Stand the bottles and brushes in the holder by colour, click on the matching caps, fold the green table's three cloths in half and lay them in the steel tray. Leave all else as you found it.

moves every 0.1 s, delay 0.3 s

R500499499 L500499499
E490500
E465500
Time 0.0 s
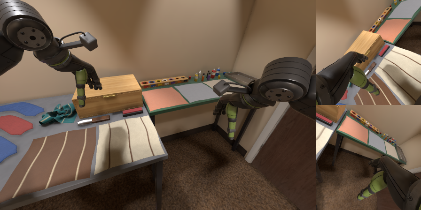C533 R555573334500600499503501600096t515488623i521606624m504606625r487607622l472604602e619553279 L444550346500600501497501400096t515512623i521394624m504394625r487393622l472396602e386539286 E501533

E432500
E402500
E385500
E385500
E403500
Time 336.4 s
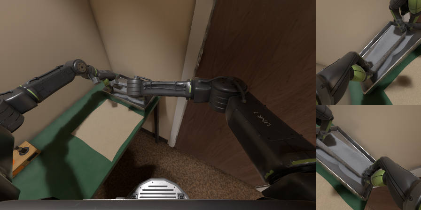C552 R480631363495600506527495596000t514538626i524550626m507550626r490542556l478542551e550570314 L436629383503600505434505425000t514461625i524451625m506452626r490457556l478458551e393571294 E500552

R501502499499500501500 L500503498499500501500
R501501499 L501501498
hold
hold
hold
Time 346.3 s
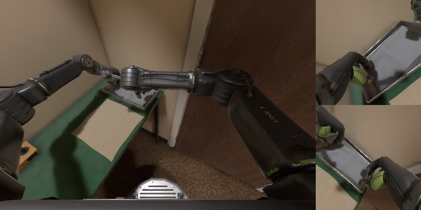C552 R478619358494600503527499596018t515530624i523563625m506563625r490541566l479539559e550564315 L439627390501600503442503419018t515470624i523437625m506437626r490460566l479461559e400570299 E500552

R497500490t500476500i500524500m500525500 L497492490t500524500i500476500m500476499
R494501486t500472500i500528500m500528500 L494488486t500528500i500472500m500473499
R492502483 L493487484i500481500m500482500
R492502482i500508500e493501499 L492490482499500500500
R493502483e493500499 L492495481t500503500m500497500
R494502483499501499500e491501499 L492499480
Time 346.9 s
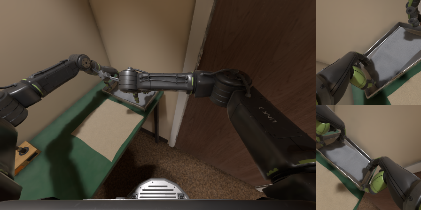C552 R476619354494600503527499596060t515510625i524585625m506585625r490541566l479539559e549564315 L437625386501600503442503419060t515490624i523415626m507415625r490460566l479461559e395568296 E500552

R495504482 L491501479
R495504482500502499500 L491501479
R496504482500502498500 L491499479
R496505482500502498500 L492500479
R496505482500502499500 L492501480
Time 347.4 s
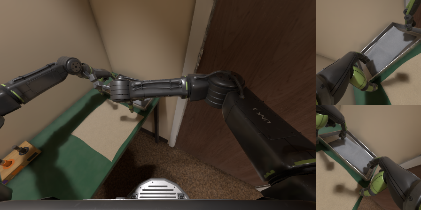C552 R472621345494600502528499596078t515500624i524593625m506593625r490541566l479539559e545565315 L432623376501600502442502419078t515500624i524407626m507407625r490460566l479461559e387566288 E500552

R496505482499502498500 L491501480
R496505482499502498500 L491500479
R496504482500502498500 L491500479
R496505482e489501497 L491501479
R495506483500501499500e488503496 L492502479499500499500
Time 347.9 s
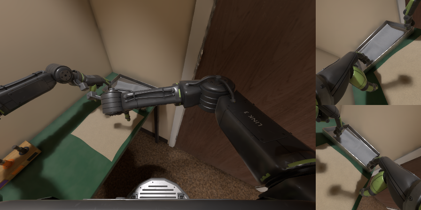C552 R470624336498600502532498595078t515500624i524593625m506593625r490541566l479539559e540568313 L427624365501600502442502419078t515500624i524407626m507407625r490460566l479461559e379566278 E500552

R494506484 L492502480
R493507484e489512494 L491505481
R493508485e489518492 L491507481
R493508486e489516492 L492508481
R493508486 L492508482
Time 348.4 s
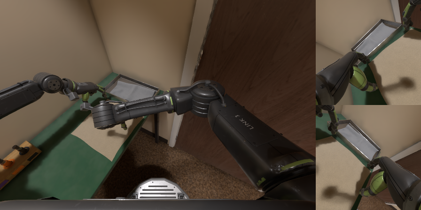C552 R467627326500600502534498594078t515500624i524593625m506593625r490541566l479539559e534571311 L422625355501600501442502419078t515500624i524407626m507407625r490460566l479461559e374564268 E500552

R493507487 L493507483
R494505488e490511492 L494506485
R496504491e493513492 L496504489
R498503494e495509494 L498502493
R500501496e496505497 L499501495
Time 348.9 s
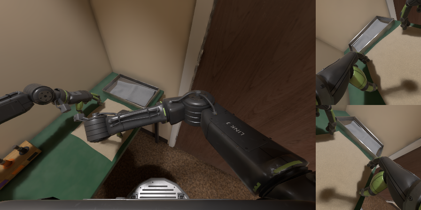C552 R462632319500600502534498594078t515500624i524593625m506593625r490541566l479539559e529578308 L417630345502600501442502419078t515500624i524407626m507407625r490460566l479461559e370563260 E500552

hold
hold
hold
R500502499499500500500 L503501500
R499505499 L505504501
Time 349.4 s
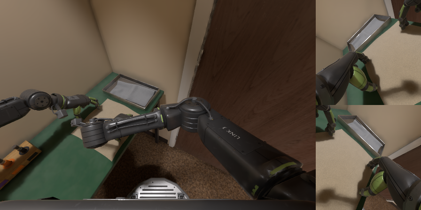C552 R461633316501600502534498594078t515500624i524593625m506593625r490541566l479539559e528582306 L415632342502600501442502419078t515500624i524407626m507407625r490460566l479461559e369562257 E500552

R499505498 L505506501
R500504498 L505505500
R500503499 L504503499
R500502499 L503502499
R501502499 L501501499
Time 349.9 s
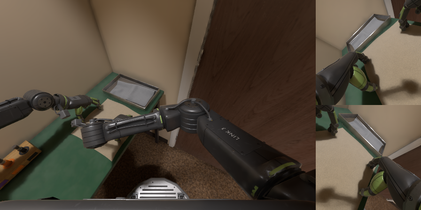C552 R460635316501600501534499594078t515500624i524593625m506593625r490541566l479539559e527583305 L416634342502600501442502419078t515500624i524407626m507407625r490460566l479461559e370563258 E500552

Re500506497 L501501499
hold
hold
Rt500506500i500494500m500494500 Lt500493500i500505500m500506500
R501501499500500500500t500512500i500488500m500488500 Lt500488500i500511500m500512500
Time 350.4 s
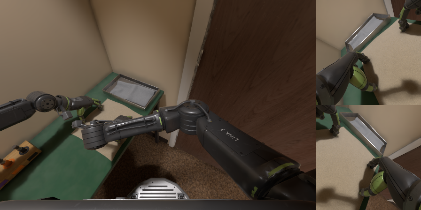C552 R460637316500600501534499594078t515500624i524593625m506593625r490541566l479539559e527585304 L417635342502600501442502419078t515500624i524407626m507407625r490460566l479461559e370563259 E500552

Rt500503500i500499500m500499500 Li500511500
Rt500511500i500498500m500498500r500500499l500500499 Li500501500m500503500
Rt500503500i500499500m500499500r500499500l500499500 L501500500t501485500i500504500m500505500r500500497l501499498
Rt500510501i500493500m500493500r500500499l500500499 Lt501479499i500507500m500508499
Rt501516500i500491499m500491499r500500497l500500497 Lt501480498r500500497l501499497
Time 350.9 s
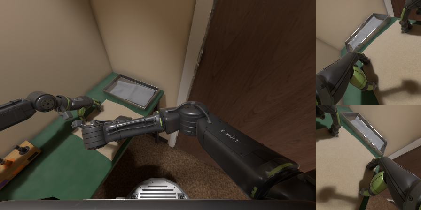C552 R460637316500600500534500594067t515502624i524585626m506585625r490541566l479539559e527585304 L417635343502600501442502419063t515493624i524416626m507415625r490460566l479461559e370564259 E500552

Rt501520499i499491499m500491498l501500497 Lt501482497i499508499m499508499r500500497l501500497
Rt501520499i499493499m500492499r500500497l501501497 Lt500491498i500507499m500507499
Rt501519498i500493499m500493499r500500497l501501498 Lt500499500m500505500r500500497l500500498
Rt500498500i501506501m500506502r500501503l500500502 Lt499504502i500503500r500500497l500500498
Rt500494501r500500505l500500502 Lr500499498
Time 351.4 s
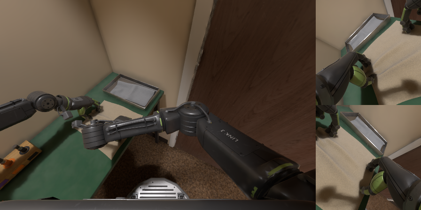C552 R460637316500600500534500594053t515509624i523578625m506578624r490540563l479539557e527585304 L417635343502600501442502419034t516473623i523423625m506424624r490460562l479460556e370564259 E500552

Rt500491501 Li500502500l500499499
Rt500492501m500502500l500500502 Lm500501501r499499501l500499501
Rt500492500 Lt500503501r499500502l500500502
R501499499500500500500t499492500 L501499499r500500503
Rt499491500 Li500501500m500501500l500501502
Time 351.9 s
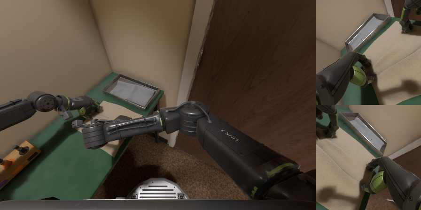C552 R460637316500600501534499594050t515516624i524581626m506581626r490540566l479540557e527585304 L417635343502600501442502419028t516472623i523428625m506429624r491459559l479460553e370564259 E500552

R500499499 Lt500502500r500500502
Rt500501500 Li500501500m500501500
Ll501500501
Rt501499500i500504500m500505500 Lr500500501
R502499500t501494500i500508500m500509500
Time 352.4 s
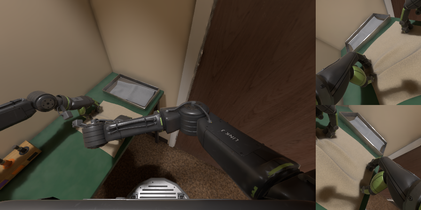C552 R460637316500600500534500594058t515508625i524581626m506581625r490540566l479539559e528585304 L417635343502600501442502419028t516472624i523429625m506429625r490459562l478461556e370564259 E500552

R502499501t501493500
R502499502t500493500 Lr500500501l500500501
R502499502
R501499502t500500499i500501500
R501499501t500502500
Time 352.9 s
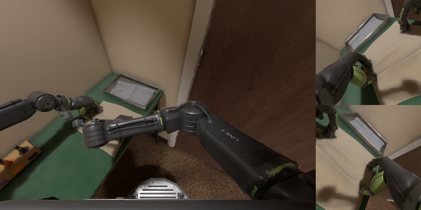C552 R460637316500600500534500594070t515504625i524589626m506589625r490540566l479539559e528585304 L417635343502600501442502419029t516473624i523430625m506429625r490459563l479461557e370564259 E500552

R501499500
R501500500499500501500 Lr500500501
hold
R502501499499500500500t500501500
hold
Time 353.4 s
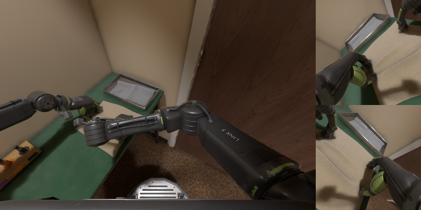C552 R460637318500600500534500594072t515503624i524590626m506590625r490540566l479539559e528585304 L417635343502600501442502419029t516473624i523430625m506429625r490459564l479461558e370564259 E500552

hold
R501501499t500508500i500493500m500492501
Rt500504500i500499500m500498500
Rt500511500i499496500m500494500r500500497l500500499
Rt501517499i499494500m500490499l500500497
Rt501518499i499492500m500489499r500500497
Rt501518498i500492499m500490499r500500497
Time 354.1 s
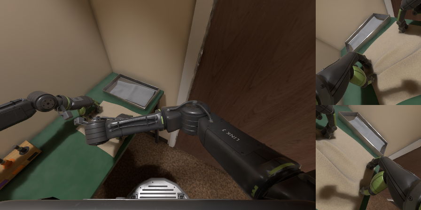C552 R460637318500600499534501594066t515506624i524586626m507589625r490540566l479539559e528585305 L417635343502600501442502419029t516474624i523430625m506429625r490459565l479461558e370564259 E500552

Rt501515498i500490499m500491499r500500497l501501498
Ri500489499m500493499r500500497l501501498
Rt499502500m500495500r500500497l501501498
Rt499498501l500500498
Rt499496501i500495500m500499501r499501498l500500498
